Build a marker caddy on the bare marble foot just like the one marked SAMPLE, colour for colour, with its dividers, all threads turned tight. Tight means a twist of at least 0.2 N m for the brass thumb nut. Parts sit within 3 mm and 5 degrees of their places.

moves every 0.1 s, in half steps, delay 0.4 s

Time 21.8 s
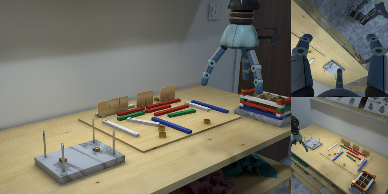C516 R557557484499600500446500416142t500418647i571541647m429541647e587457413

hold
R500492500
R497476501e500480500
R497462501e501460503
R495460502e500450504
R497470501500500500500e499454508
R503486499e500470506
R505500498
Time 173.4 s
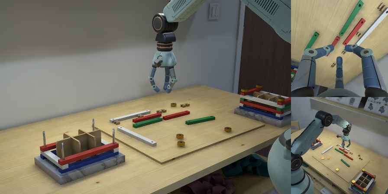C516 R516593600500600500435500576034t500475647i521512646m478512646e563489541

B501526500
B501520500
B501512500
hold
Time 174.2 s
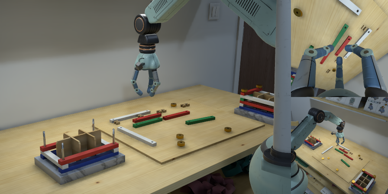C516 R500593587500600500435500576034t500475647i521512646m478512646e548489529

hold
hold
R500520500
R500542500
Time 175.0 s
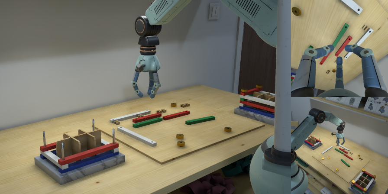C516 R500597588500600500435500576034t500475647i521512646m478512646e547491530

R501550499
R500538500
R500522500
hold
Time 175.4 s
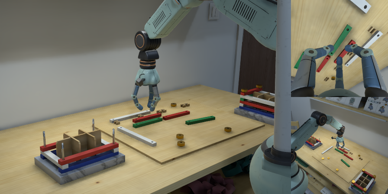C516 R500609588500600500435500576034t500475647i521512646m478512646e545496532

hold
hold
hold
R500504503500504500500
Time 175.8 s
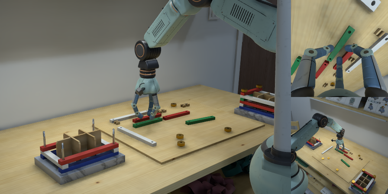C516 R501616588500600500435500576034t500475647i521512646m478512646e543501534

R502508504500508500500
R502510504
R500510503500504500500
R499508501
R500508500
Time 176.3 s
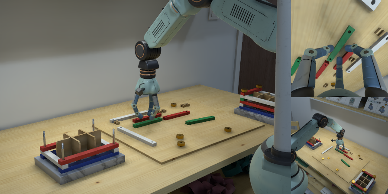C516 R501617588500600500437500578034t500475647i521512646m478512646e543502535

R500510500
R500510500
R500510500
R500510500
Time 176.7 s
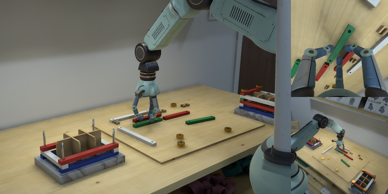C516 R501618589500600500439500579034t500475647i521512646m478512646e543503535

R500510500
R500510500
R500500500i501501500
hold
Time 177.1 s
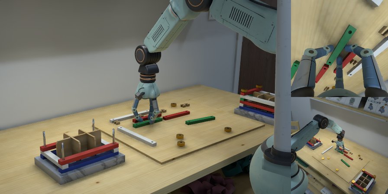C516 R501621589500600500439500579034t500475647i521512646m478512646e543505536

hold
hold
hold
hold
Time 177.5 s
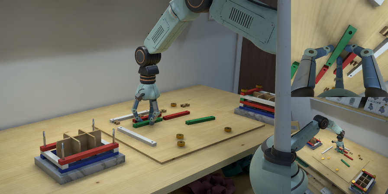C516 R501621589500600500439500579034t500475647i521512646m478512646e543505536

Rt500502500i499499500m502499500
Rt500508500i493496500m507496500
Rt500504499i496497499m504498499
Rt500504498i495497498m506497498
Rt500505498i495497498m506496498
R498484496500502500500i496497499m504497499
R494462489500506500500i498497500m502497500
R477446469500514500500
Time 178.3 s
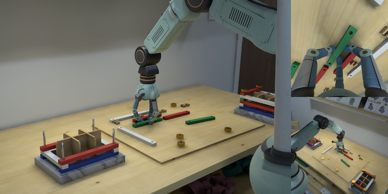C516 R501621589500600500439500579026t500479647i518511646m482511646e543505536

R458442446500526500500m500496499
R445446425500538500500i500496499
R437454415500542500500
R433462411500544500500
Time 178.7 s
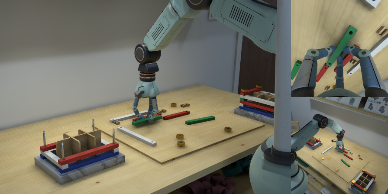C516 R500618587500600500440500580021t500480646i515510645m485510646e543502534

R432466407500546500500
R432470407499546501500i498498499m502498499
R430472408499548501500
R432472407497548500500
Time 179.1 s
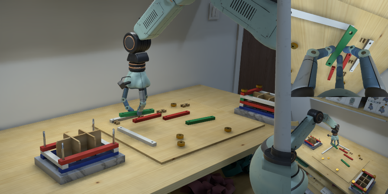C516 R487605570500600501467499594022t500479647i515510645m485509646e538491521

R432472407500546500500
R429472407500548500500
R430472405499548501500
R432474407499546501500
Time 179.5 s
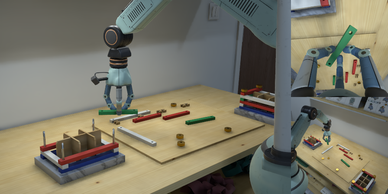C516 R474599552500600501497499600021t500479647i515510645m485510646e533488513

R433476411500544500500
R434480412500544500500
R437484415499542501500
R442496422499540501500
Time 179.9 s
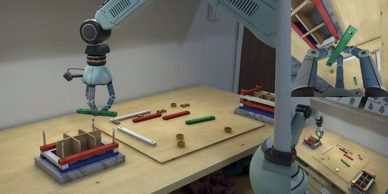C516 R458593531500600500533500594021t500479647i515510645m485510646e527487501

R448508430500536500500
R462522450500526500500
R480530472499514501500
R493524490
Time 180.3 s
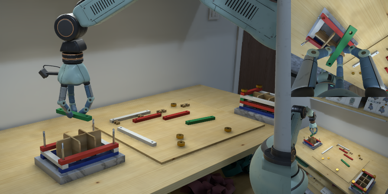C516 R444588511500600500562500579021t500479647i515510645m485510646e521491492

R499510499
hold
Ri499497499m501496499
hold
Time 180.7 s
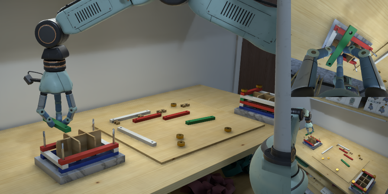C516 R435592500500600500576500564021t500479647i515510645m485510646e515499486

R500502492i498498499m502497499
R500504483500500503500
R498506476
R499506475500500503500
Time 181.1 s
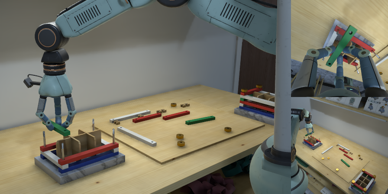C516 R435593500500600500577501564021t500479647i515510645m485510646e515499486

R498506476497500503500
R498504479
R498504487
R501506496
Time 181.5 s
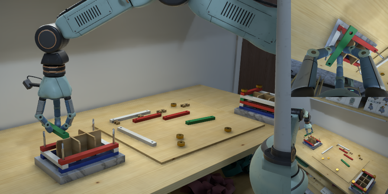C516 R435594497498600500576502564021t500479647i515510645m485510646e515499485

R500510500
R500512500
R500514500i499497499m502498499
R501516501
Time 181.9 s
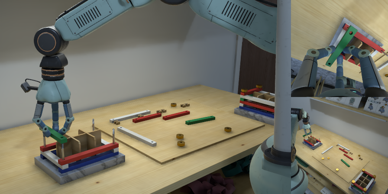C516 R435596492497600499576503564021t500479647i515510645m486510646e515498483

R501512501
hold
R500500500501500501500
hold
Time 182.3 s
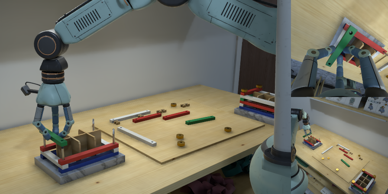C516 R435598492497600498576503564021t500479647i515510645m486510646e514500483

hold
hold
hold
R500502500499500501500
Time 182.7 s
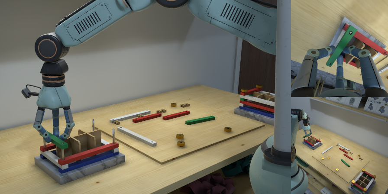C516 R435600492497600499576503564021t500479647i515510645m486510646e514499483

R499506499
R500508500
R500510500
R499510501
hold
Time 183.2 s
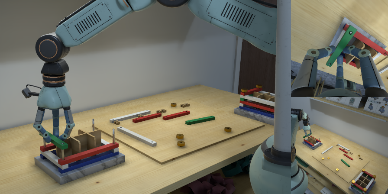C516 R435600492496600498576504564021t500479647i515510645m486510646e514499483

R500502500
hold
hold
R500516500497502500500
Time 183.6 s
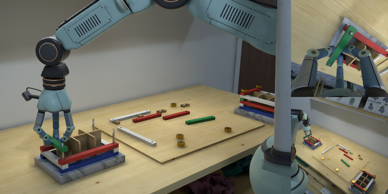C516 R435602492496600498576504564021t500479647i515510645m486510646e514501483

R500532500
R500534500
R500524500499500499500
R500510500
hold
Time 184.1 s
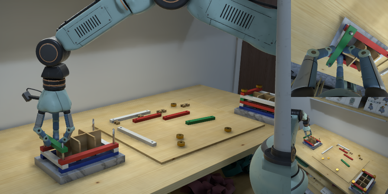C516 R435603492496600498577505564021t500479647i515510645m486510646e513501484

hold
Rt500502499i499499499m501498499
Rt500500499i499500500m500499500
Rt500498500i502501500m498501500
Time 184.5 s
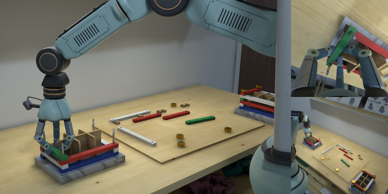C516 R434608492497600497577505564021t500479647i515510645m486510646e512505484

Rt500496500i504502500m496502500
Rt500493500i508504500m492504500
Ri507503501m492504501
Rt500497500i506502501m494502501
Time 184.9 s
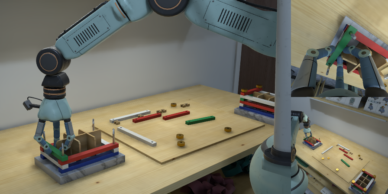C516 R435608492497600497577505564022t500478646i515510645m486510646e512505484

Rm496501501
hold
hold
R500488500i501500501
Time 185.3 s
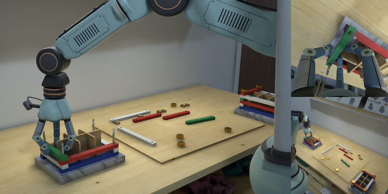C516 R435608492497600497577505564037t500472646i522514646m478514646e512505484

R501466501
R516452515500494500500
R542450537500486500500
R566458558503478500500
R581474572503472500500
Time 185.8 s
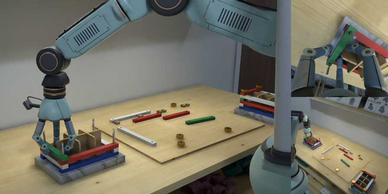C516 R435608492497600497577505564039t500472647i523514646m476514647e512504484

R587492577501470499500
R588502579500470497500
R587504577501470499500
R588506579501470499500
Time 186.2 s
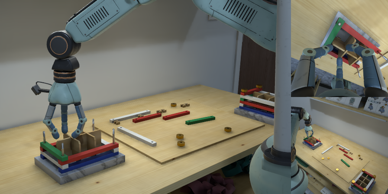C516 R443598500496600497570505571040t500472647i524514647m476514647e519492487

R589508577501470499500
R586508575501470499500
R587508577501470499500
R587510577501470499500
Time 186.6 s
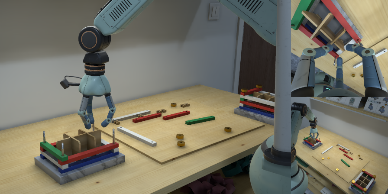C516 R462597517497600498552504585040t500472647i524514647m476514647e529482496

R588508579501468499500
R587508577501468499500
R588508576501470499500
R586508575503470500500
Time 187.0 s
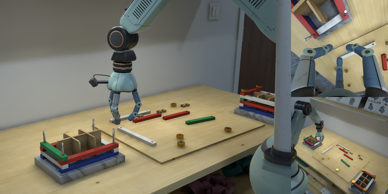C516 R484599536497600498529503596040t500472647i524514647m476514647e540477507

R587508577503470500500
R588510579501470499500
R587510577501470499500
R585508576501470499500
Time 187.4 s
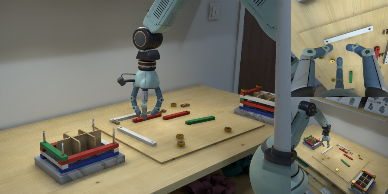C516 R501601551498600498508502600040t500472647i524514647m476514647e547475514

R585510576501470499500
R584512572501472499500
R578514569503472497500
R574520565503474497500
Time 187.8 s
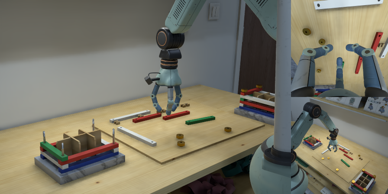C516 R520603568498600498485501599040t500472647i524514647m476514647e555476523

R566526561501476499500
R559534554501480499500
R545538540503486500500
R524538521503492500500
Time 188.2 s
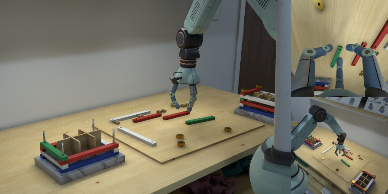C516 R538605584499600499464501593040t500472647i524514647m476514647e564480532

R510528507501496499500
R501514501
hold
hold
